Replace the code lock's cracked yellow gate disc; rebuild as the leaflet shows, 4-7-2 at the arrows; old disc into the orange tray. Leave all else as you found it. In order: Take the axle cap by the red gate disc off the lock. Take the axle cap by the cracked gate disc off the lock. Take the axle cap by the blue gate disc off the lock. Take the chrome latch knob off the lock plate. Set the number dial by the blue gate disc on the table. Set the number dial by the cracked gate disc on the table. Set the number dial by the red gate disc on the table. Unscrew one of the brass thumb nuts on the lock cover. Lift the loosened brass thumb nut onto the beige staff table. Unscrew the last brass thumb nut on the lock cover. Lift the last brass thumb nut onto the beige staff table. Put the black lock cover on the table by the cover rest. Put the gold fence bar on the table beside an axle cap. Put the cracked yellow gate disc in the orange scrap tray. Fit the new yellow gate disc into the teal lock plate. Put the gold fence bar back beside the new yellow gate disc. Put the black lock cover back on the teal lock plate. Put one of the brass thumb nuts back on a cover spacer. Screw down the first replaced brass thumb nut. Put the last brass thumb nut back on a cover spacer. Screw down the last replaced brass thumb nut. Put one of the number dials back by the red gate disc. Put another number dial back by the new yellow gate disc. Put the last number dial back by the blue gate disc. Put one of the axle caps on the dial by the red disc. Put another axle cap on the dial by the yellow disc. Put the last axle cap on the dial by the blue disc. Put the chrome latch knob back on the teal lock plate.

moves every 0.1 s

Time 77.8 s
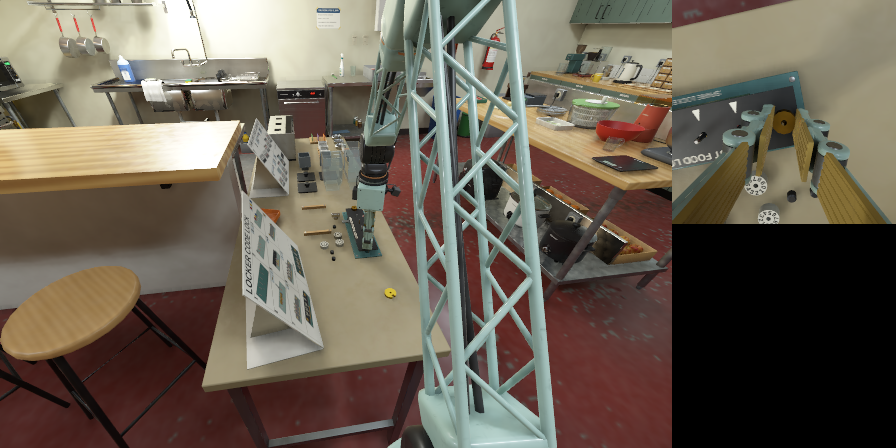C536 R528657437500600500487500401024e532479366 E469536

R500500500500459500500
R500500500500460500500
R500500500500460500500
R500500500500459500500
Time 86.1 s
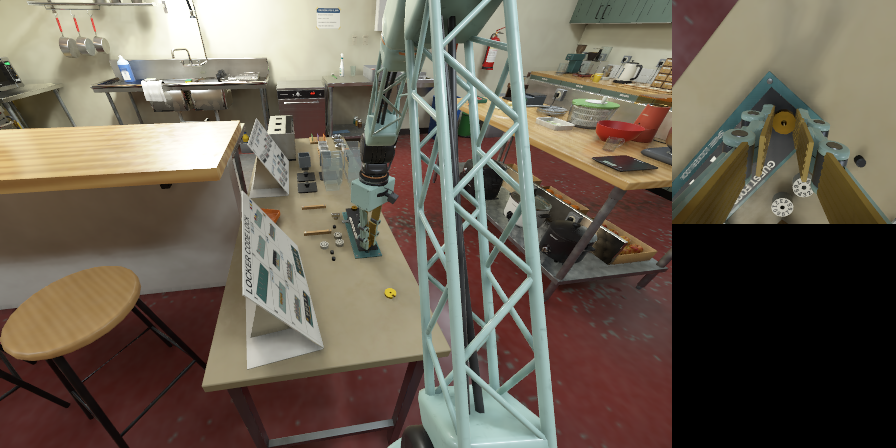C536 R528657437500600499432499427024e532479366 E469536

R500500500500459500500
R500500500500460500500
R500500500500460500500
R500500500500459500500
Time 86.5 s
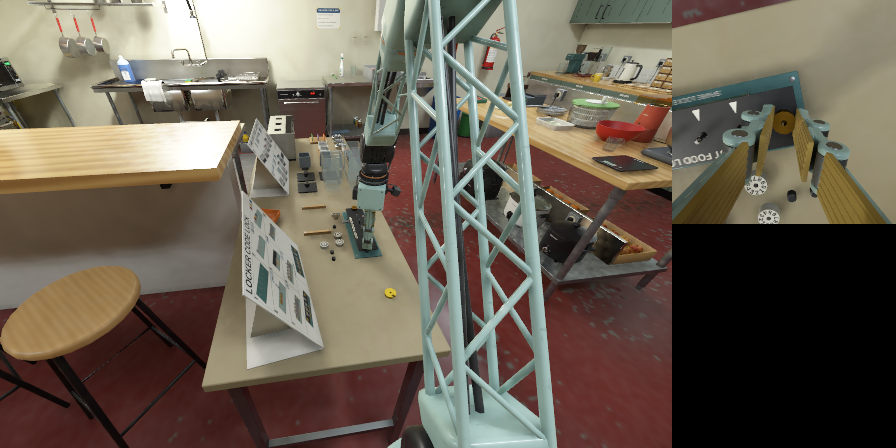C536 R528657437500600499487499401024e532479366 E469536

R500500500500459500500
R500500500500460500500
R500500500500460500500
R500500500500459500500
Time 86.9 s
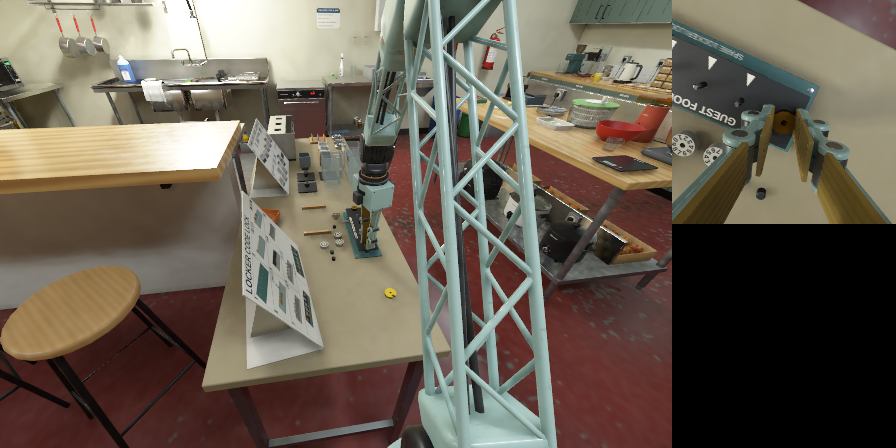C536 R528657437500600500548499412024e532479366 E469536

R500500500500459500500
R500500500500459500500
R500500500500460500500
R500500500500461500500
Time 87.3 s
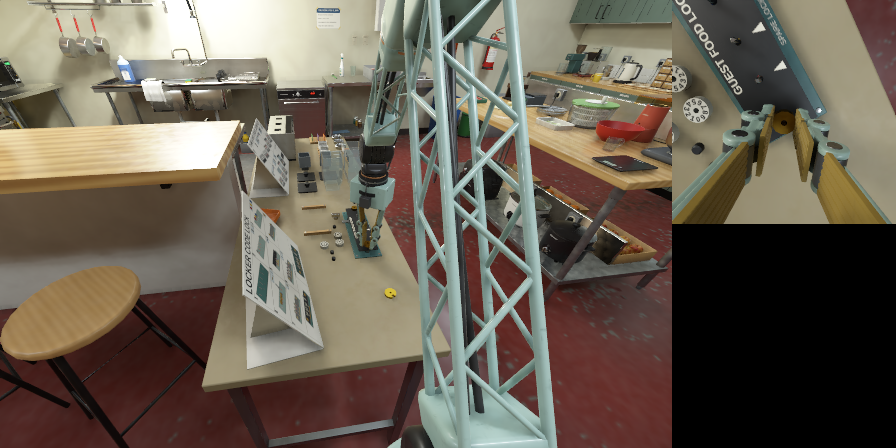C536 R528657437501600500590499457024e532479365 E469536

R500500500500461500500
R500500500500461500500
R500500500500461500500
R500500500500461500500
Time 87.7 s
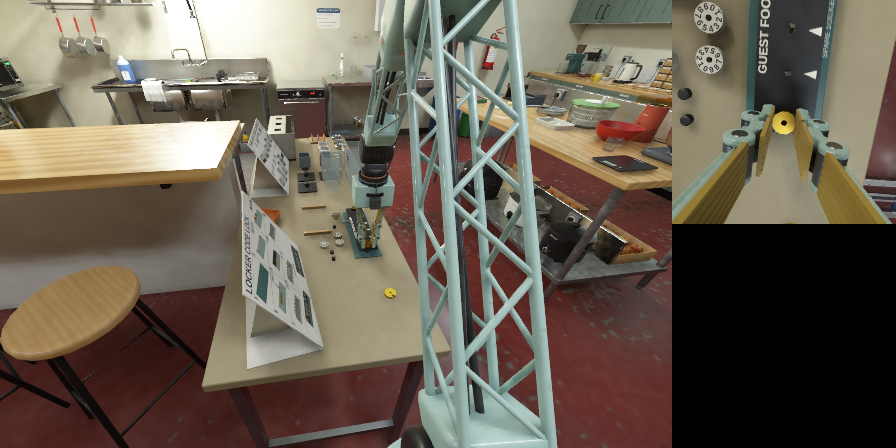C536 R528657437500600500599499516024e532479365 E469536

R500500500500461500500
R500500500500461500500
R500500500500461500500
R500500500500461500500
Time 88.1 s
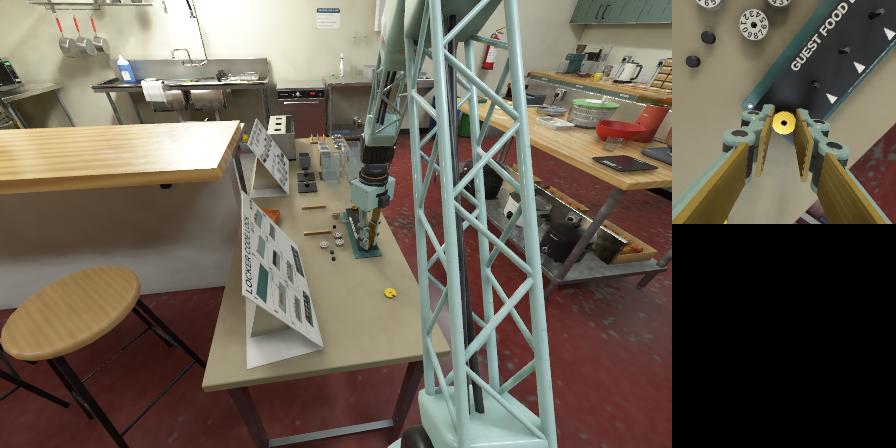C536 R528657437500600500572500569024e532479365 E469536

R500501500500461500500
R500501500500461500500
R500501500500461500500
R500501500500461500500
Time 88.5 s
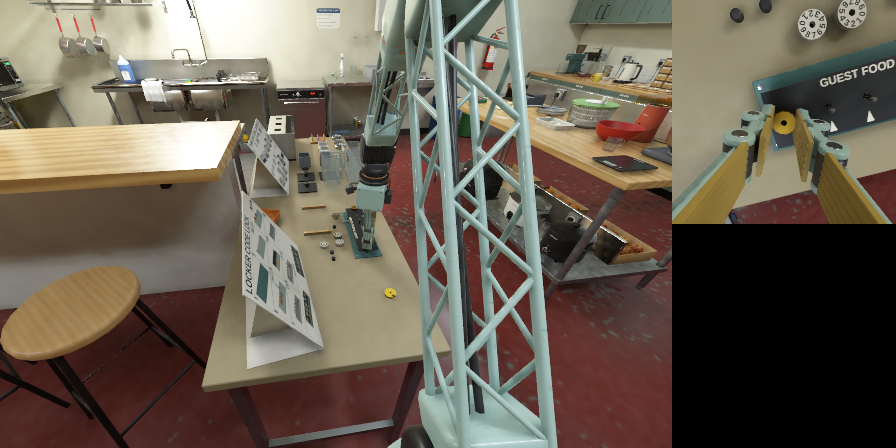C536 R528657437500600500520500598024e532479365 E469536

R500501500500461500500
R500501500500461500500
R500501500500461500500
R500501500500461500500
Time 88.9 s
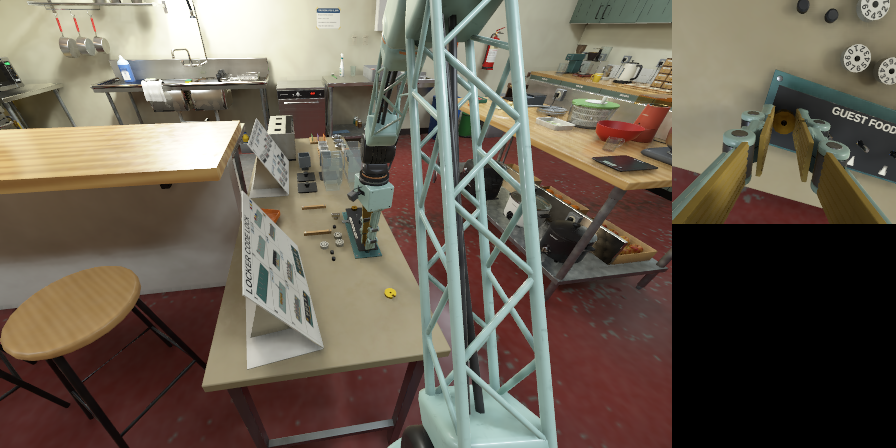C536 R528657437500600500461500592024e532479365 E469536

R500501500500461500500
R500501500500461500500
R500501500500461500500
R500501500500461500500
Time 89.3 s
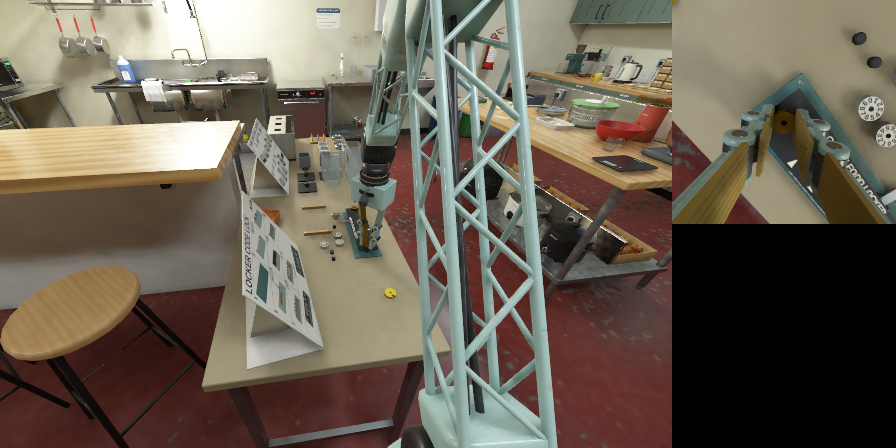C536 R528657437499600500416500554024e532479365 E469536

R500501500500461500500
R500501500500465500513
R500501500500479500500
hold
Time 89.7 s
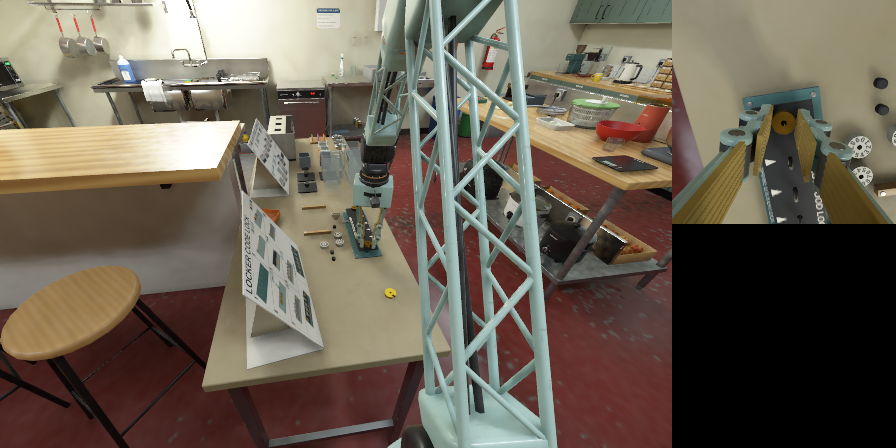C536 R528657437500600500401500515035e532479365 E469536

hold
R500500500500505500500
R500500500500519500500
R500500500500533500500
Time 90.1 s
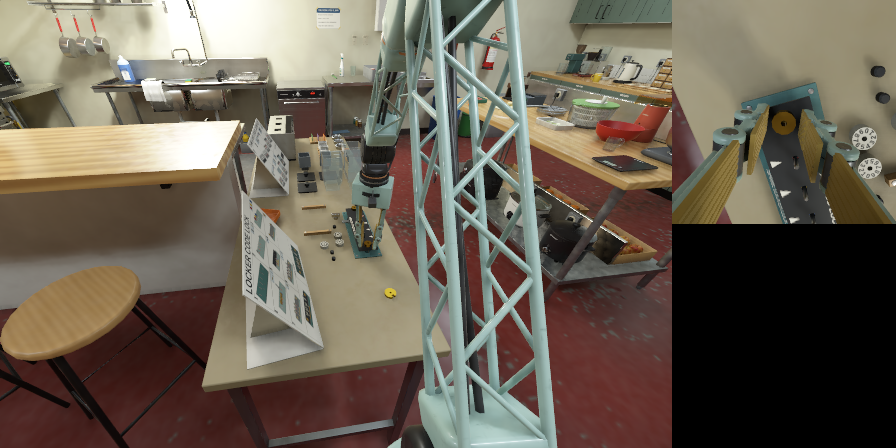C536 R528657437499600500406500534037e532479366 E469536

R500499500500539500500
R500500500500539500500
R500500500500539500500
R500500500500539500500
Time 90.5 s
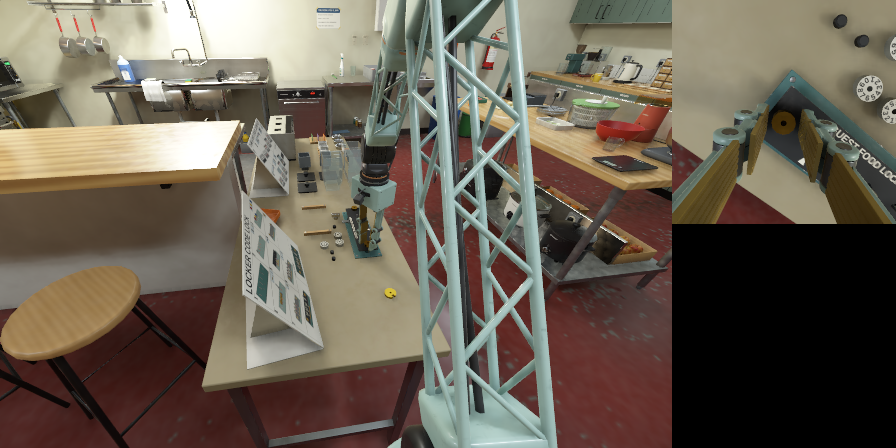C536 R528657437499600500442500582037e532479365 E469536

R500500500500539500500
R500500500500539500500
R500500500500539500500
R500500500500539500500
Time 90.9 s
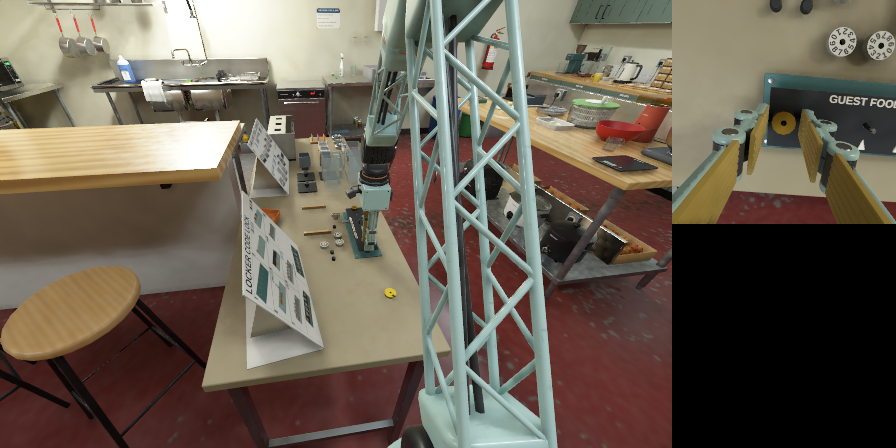C536 R528657437499600500491500600037e532479365 E469536

R500500500500539500500
R500500500500539500500
R500500500500539500500
R500500500500539500500
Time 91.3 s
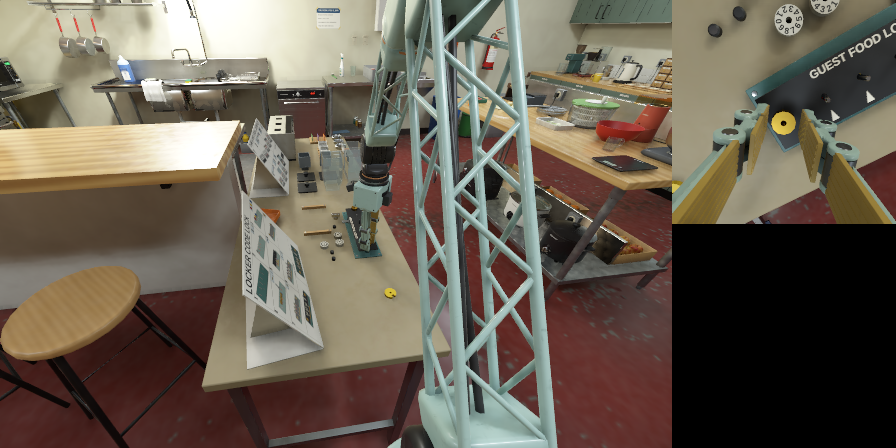C536 R528657437500600501556500583037e532479365 E469536

R500500500500539500500
R499500500500539500500
R499500500500538500500
R500500500500538500500
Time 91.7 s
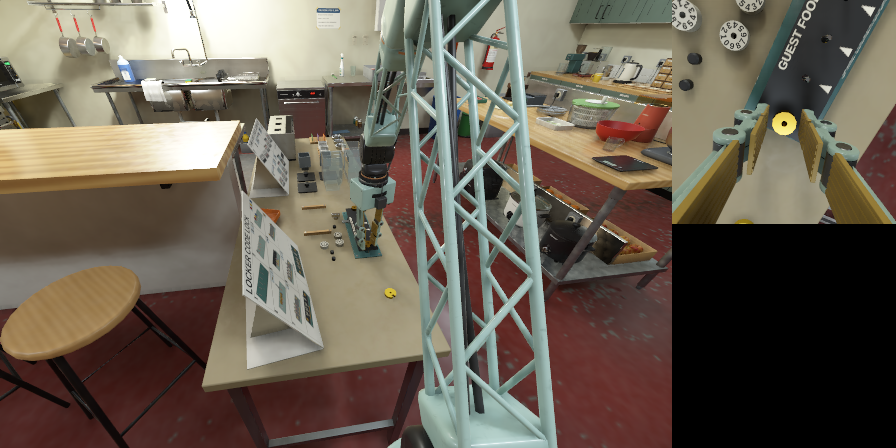C536 R528657437500600501593499537037e532479365 E469536

R500500500500539500500
R500500500500539500500
R500500500500539500500
R500500500500539500500
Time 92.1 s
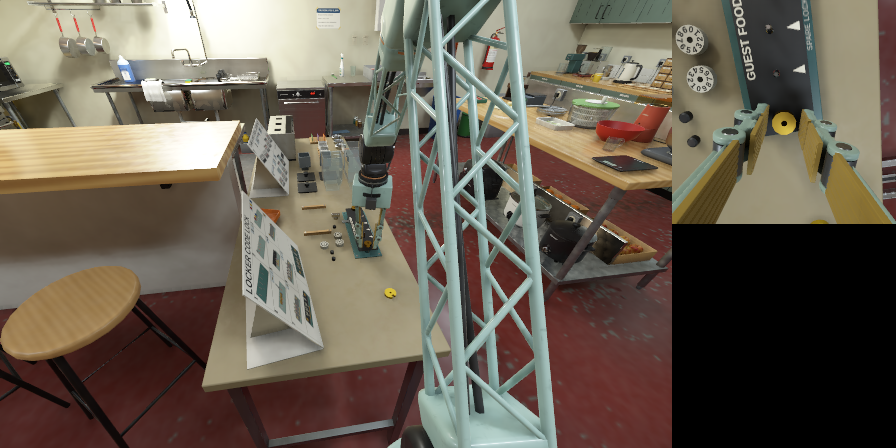C536 R528657437501600500597499477037e531479365 E469536

R500500500500539500500
R500500500500539500500
R500500500500540500500
R500500500500540500500
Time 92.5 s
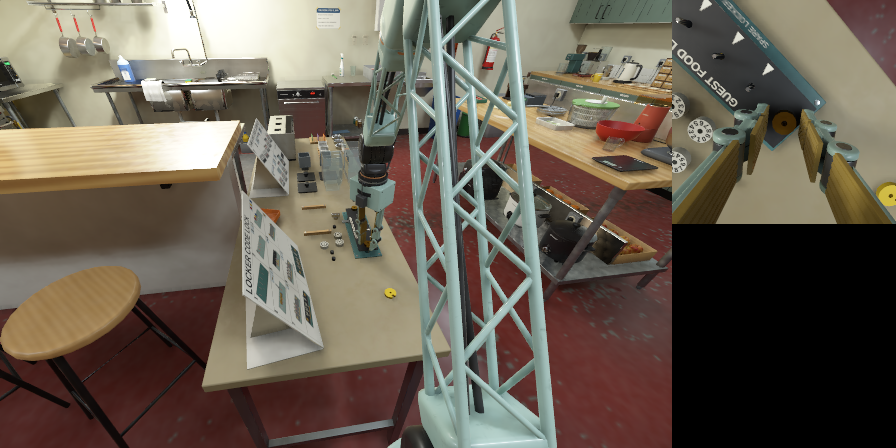C536 R528657437501600500567499425037e531479365 E469536

R500500500500540501500
R500500500500541501500
R500500500500541500500
R500500500500540500500
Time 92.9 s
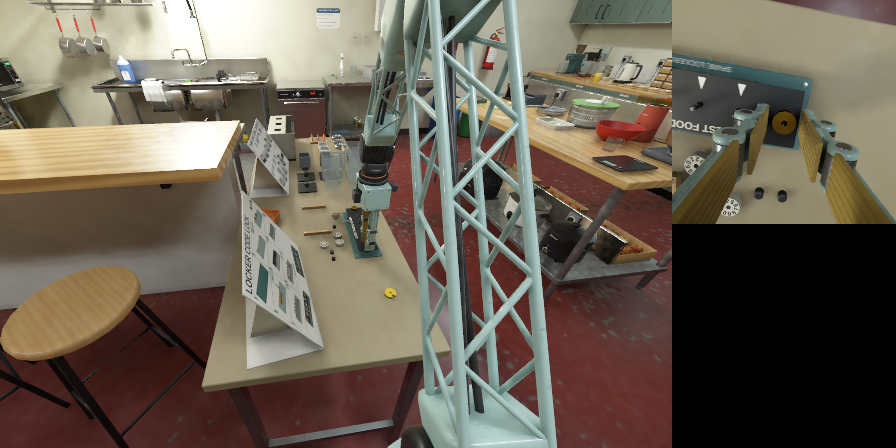C536 R528657437500600500518500402037e532479365 E469536

R500500500500540500500
R500500500500541500500
R500500500500541500500
R500500500500540500500
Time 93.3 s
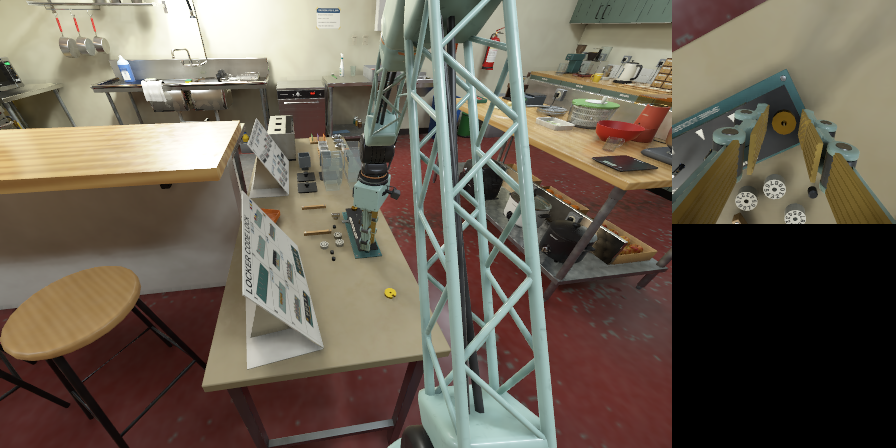C536 R528657437500600500449500414037e532479366 E469536

R500500500500540500500
R500500500500536500500
R500500500500520500500
hold
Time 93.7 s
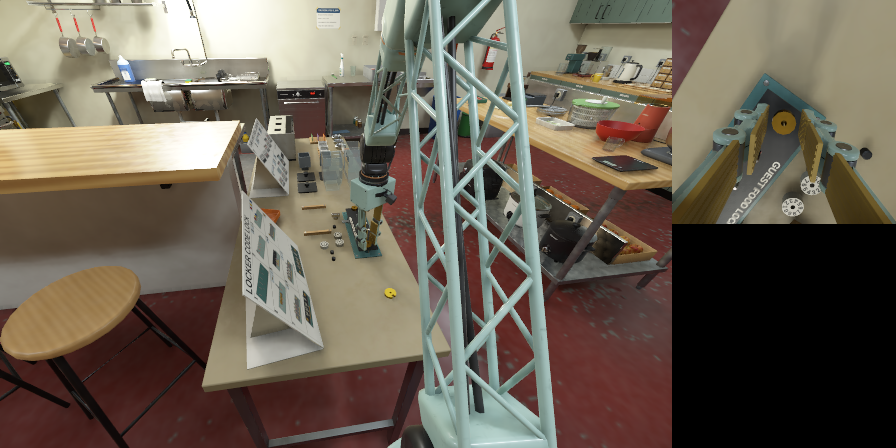C536 R528657437500600499419500441037e532479366 E469536

hold
R500500500500500500463
hold
hold
hold
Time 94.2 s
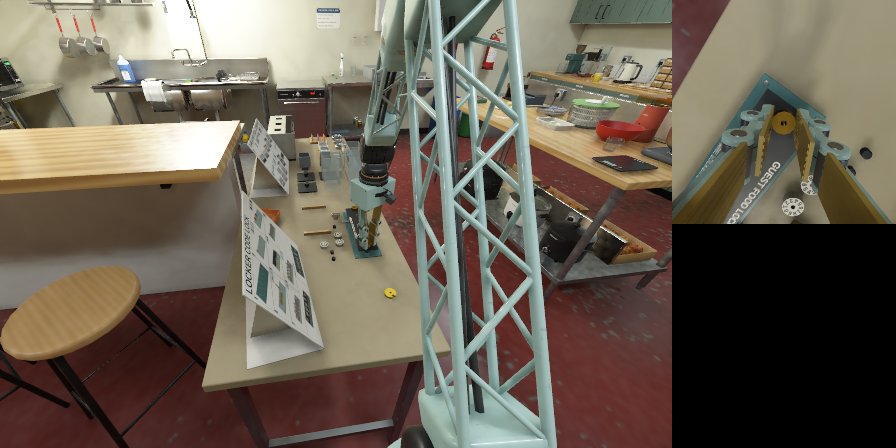C536 R528657437500600499419500441025e532479366 E469536

hold
hold
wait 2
R500500500500482500500
R500500500500464500500
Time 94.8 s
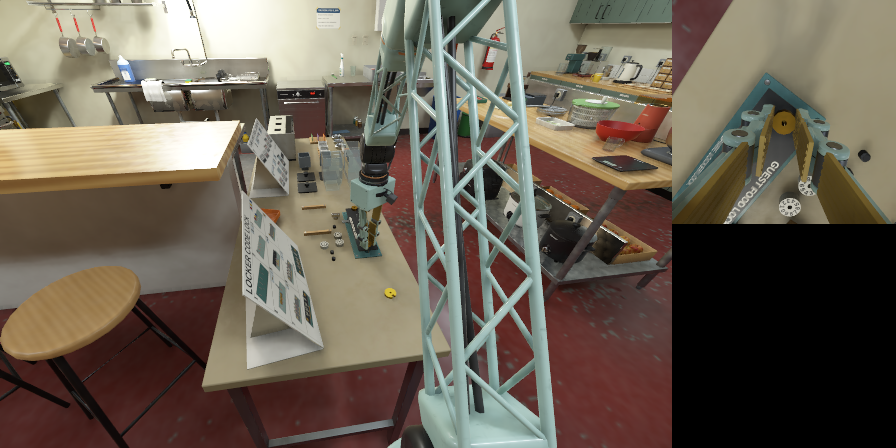C536 R528657437500600499426500433024e532479366 E469536

R500500500500459500500
R500500500500460500500
R500500500500459500500
R500500500500459500500
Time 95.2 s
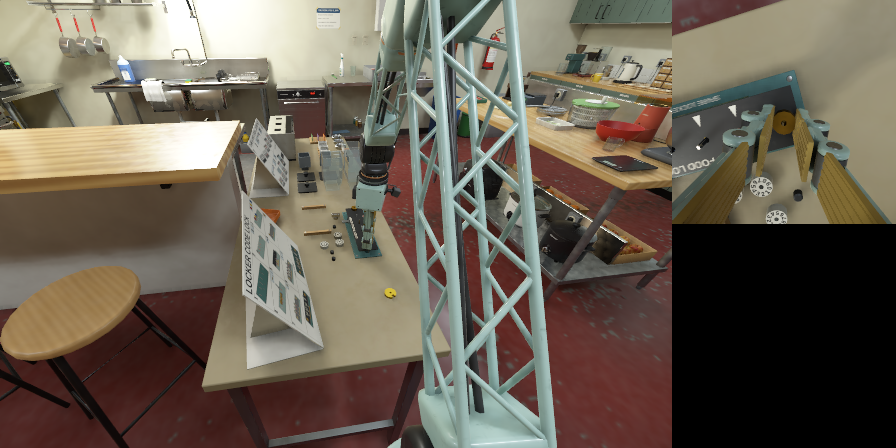C536 R528657437500600500480500402024e532479366 E469536

R500500500500459500500
R500500500500460500500
R500500500500460500500
R500500500500461500500
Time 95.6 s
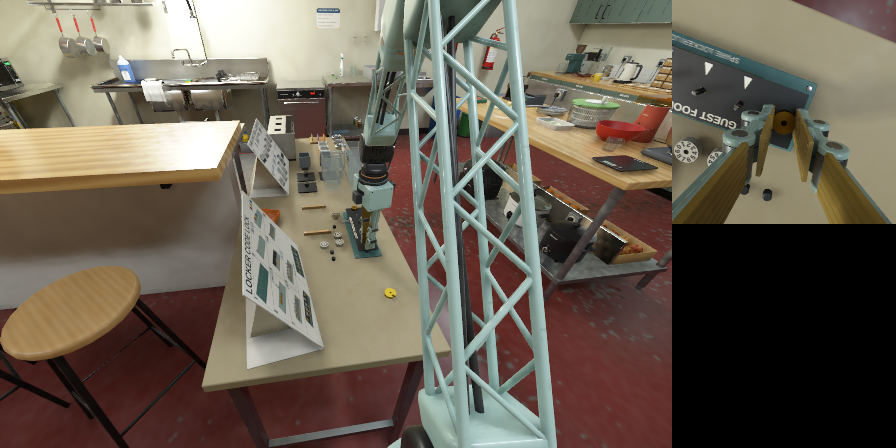C536 R528657437500600500541500409024e532479365 E469536

R500500500500461500500
R500500500500461500500
R500500500500461500500
R500500500500461500500
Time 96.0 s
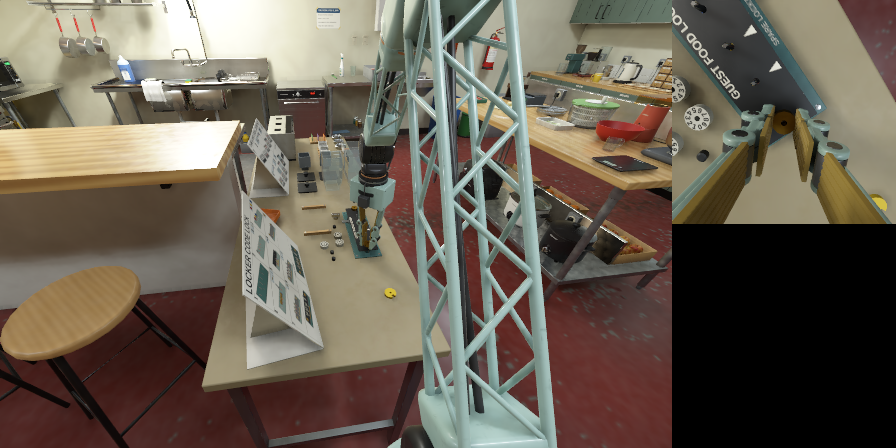C536 R528657437501600500586500448024e532479365 E469536

R500500500500460500500
R500500500500460500500
R500500500500461500500
R500501500500461500500
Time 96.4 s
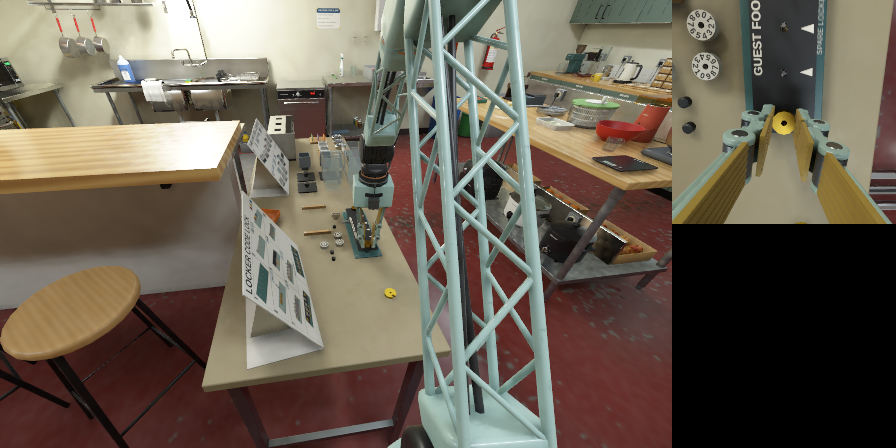C536 R528657437500600500600500507024e532479365 E469536

R500501500500461500500
R500501500500461500500
R500501500500461500500
R500501500500461500500
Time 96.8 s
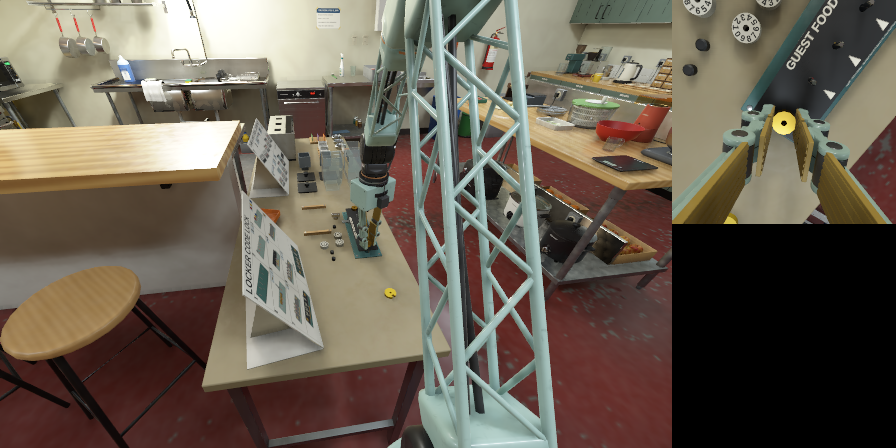C536 R528657437500600500583500556024e532479365 E469536

R500501500500460500500
R500501500500460500500
R500501500500461500500
R500501500500461500500
